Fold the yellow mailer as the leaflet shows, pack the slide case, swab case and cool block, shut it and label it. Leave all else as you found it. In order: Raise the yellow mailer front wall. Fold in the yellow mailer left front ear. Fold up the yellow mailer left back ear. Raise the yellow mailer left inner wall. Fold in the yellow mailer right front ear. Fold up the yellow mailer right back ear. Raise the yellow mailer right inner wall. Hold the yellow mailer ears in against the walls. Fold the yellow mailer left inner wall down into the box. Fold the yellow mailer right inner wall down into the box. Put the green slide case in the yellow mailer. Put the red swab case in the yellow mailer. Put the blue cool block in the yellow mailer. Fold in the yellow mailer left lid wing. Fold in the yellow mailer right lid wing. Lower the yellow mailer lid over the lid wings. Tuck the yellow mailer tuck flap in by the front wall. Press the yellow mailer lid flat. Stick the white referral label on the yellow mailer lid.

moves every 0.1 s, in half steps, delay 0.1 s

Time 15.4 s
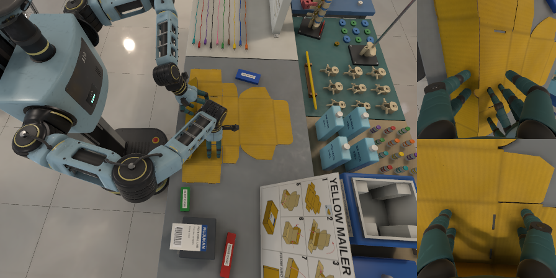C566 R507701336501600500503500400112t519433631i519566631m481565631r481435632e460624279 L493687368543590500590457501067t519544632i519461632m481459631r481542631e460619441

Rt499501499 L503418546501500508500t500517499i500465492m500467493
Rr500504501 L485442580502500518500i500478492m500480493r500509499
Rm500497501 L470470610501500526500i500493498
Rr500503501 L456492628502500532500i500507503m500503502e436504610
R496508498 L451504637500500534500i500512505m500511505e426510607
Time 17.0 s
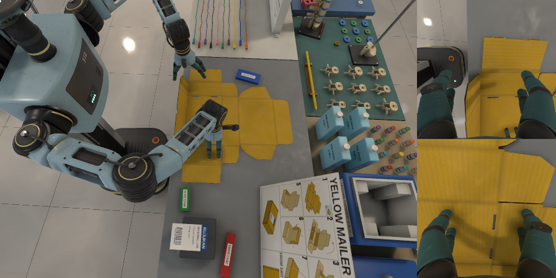C566 R507701336500600500503500400112t519434631i519566631m481566632r481435632e460624279 L481689411509600500600491501112t519566631i519434631m481433631r481566631e436622475

Rr500501500 L536532494500506500500
Rm500497500 L562536493
L584514494500504500500
L595492485
Rr500501500 L593486467m500502500
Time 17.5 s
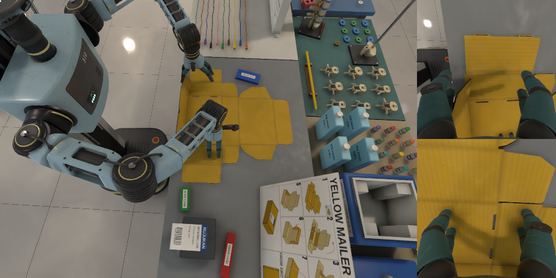C566 R507701336500600500503500400112t519434631i519566631m481566631r481434631e460624279 L489694411508600500600492498112t519566631i519434631m481433631r481566631e441623472

L580490446e558496431
Rt500501500 L562494428e556492425
Ri500499500 L537498417m500502501e550494426
L512500412e542500431
Rm500497502 L488504413m500502501
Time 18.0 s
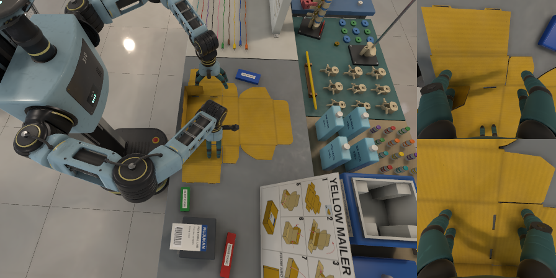C566 R507701336501600500503500400112t519434631i519566631m481566630r481434631e460625279 L505692400508600500600492497112t519566631i519434631m481433630r481566631e453622458

L469510421
Rt499501501 L458514436
Rr500500501 L452518451
L460516468
Rt500501501 L474510483m500499500
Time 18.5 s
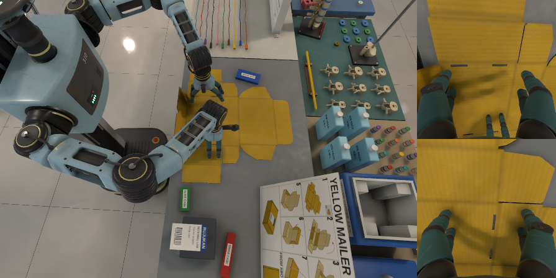C566 R507701336500600500503500400112t518434631i519566631m481566631r481434631e460625279 L499694384509600500600491497112t519566631i519434631m481436632r481566631e457623449

Rm500498501 L502498498
Ri500500501r500501500 L536482514
L561468525m500498499
L574456530
L575440540498506498500
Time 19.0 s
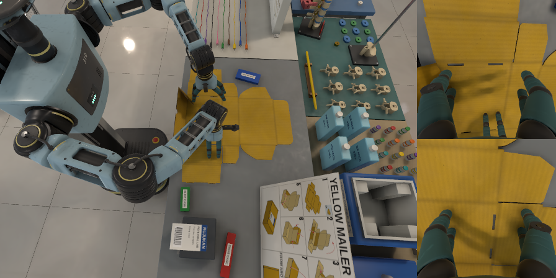C566 R507701336500600500503500400112t518434632i519566631m481566631r481434631e460625279 L504692386509600500600491498112t519566631i519434631m481435631r481566631e458623449

Rt500501500 L571420556495516495500
L560418566488538487500
L547436561479566478500
L536462550472588471500
Ri500499500 L529480539468600467500
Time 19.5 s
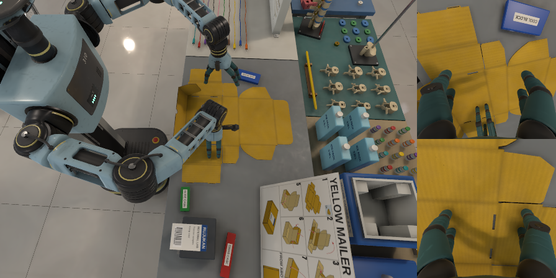C566 R507701336501600500503500400112t518434631i519566632m481566631r481434631e460625279 L517678396514598488595483473112t519566631i519434631m481434631r481566631e455620454

L526490533466604466500
Rr500500499 L526494529466604466500
Ri500499500 L525498527466604466500
Rt501501500 L525502525466604466500
Ri500499500 L522518520462598466500
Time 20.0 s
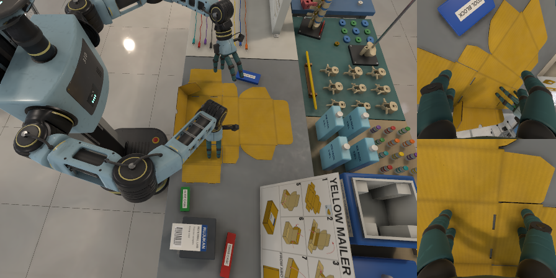C566 R507701336501600500503500400112t518434631i519566631m481566631r481434631e460625279 L523676402513587453547453425112t519566631i519434631m481434631r481566631e448628465

L519544508456584469500
Rr500500501 L512554501461562474500
L506540497474536485500
Rr500500501
Rt500501500m500498500
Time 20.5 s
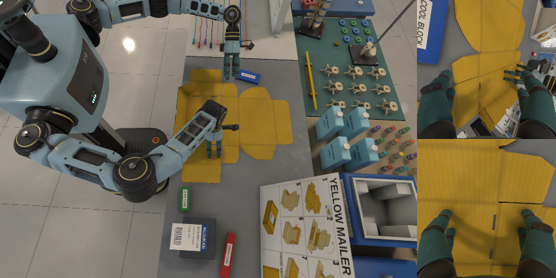C566 R507701336500600500503500400112t519434631i519566631m481566631r481434631e460625279 L526683404498571429499429429112t519566631i519434631m481434631r481566631e451639458

hold
hold
Rt499501501 L499518494
Rm500498501 L501534488
Ri500498501 L500540482
R496508498 L497532478
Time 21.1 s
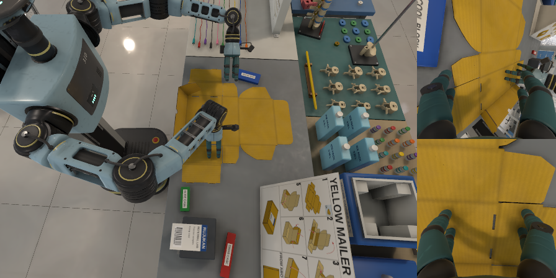C566 R507701336500600500503500400112t519434631i519566631m481566631r481434631e459625279 L526686403498570429498429430112t519566631i519434631m481434631r481566631e452640457

Rt500502500 L497518472
L496506468e509498487
L497498472
L498494480
Rt500501501 L499490488500500500500i500502501m500502501
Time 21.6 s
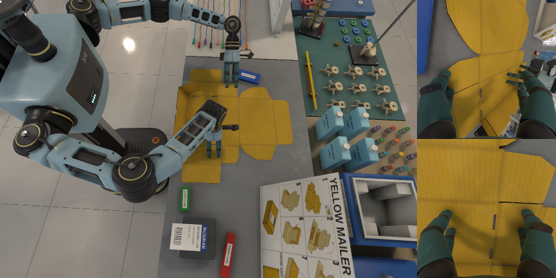C566 R507701336500600500503500400112t518434631i519567631m481566631r481434631e460624279 L526689398498571429498429429112t519566631i519433630m481432630r481566631e453641455

Rm500497502 L499482490
L499472490i500505502m500505502
L497466488m500506503
Ri500497501 L496460484i500507502m500507503
L497458478i500507503m500508504
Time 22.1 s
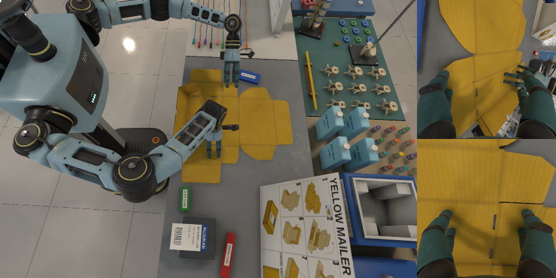C566 R507701336500600500503500400112t519434631i519567631m481566631r481434631e460624279 L526686397498571430498430429112t519566631i519430630m481430629r481566631e453639455

Rm500497501 L497456472i500508503m500509503
L497460472i500508503m500509504
Rt500500501 L498470500i500509503m500510504
L500486534i500509503m500510504
Rm500497501 L501524558492500501500i500504502m500506502
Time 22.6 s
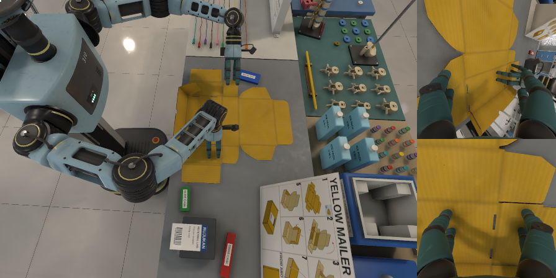C566 R507701336500600500503500400112t519434631i519566631m481566631r481434631e460624279 L526678394498572430498430428112t519566631i519434631m481434631r481566631e454636455

Rt500501500 L501558560490500499500i500498499m500498499
L501566540486500500500i500495499m500495498
L498554516486500500500
Ri500498502 L497532492i500497499
Rt500501500 L497512478494500501500
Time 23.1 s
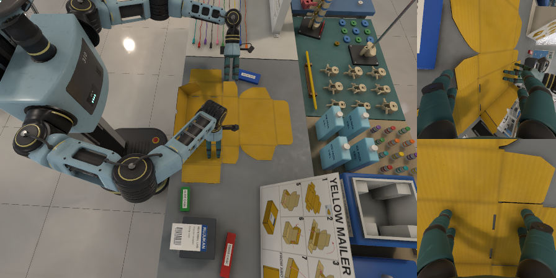C566 R507701336500600500503500400112t519434631i519566631m481566631r481434631e459624279 L526686403498566425498425434112t519566631i519435632m481436632r481566631e452641456

L497490476
Ri500497501 L497472478
Rt500501500 L498452466
L498440448
L495444426506500499500
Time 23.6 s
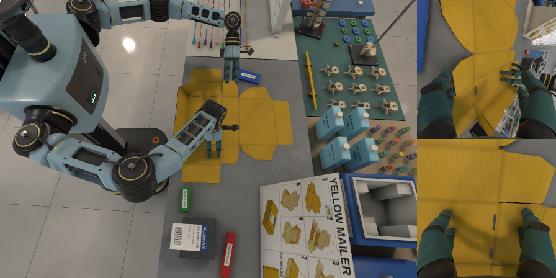C566 R507701336500600500503500400112t519434631i519566632m481566631r481434631e460624279 L526684399498564423498423436112t519566631i519433631m481433631r481566631e452642456

L496458410512500499500m500501500
L494482400520500500500
Rr500501499 L494502396524500499500
Ri500497500m500497500 L494526400528500499500e531480436
L496544410528500499500i500501500e528488430
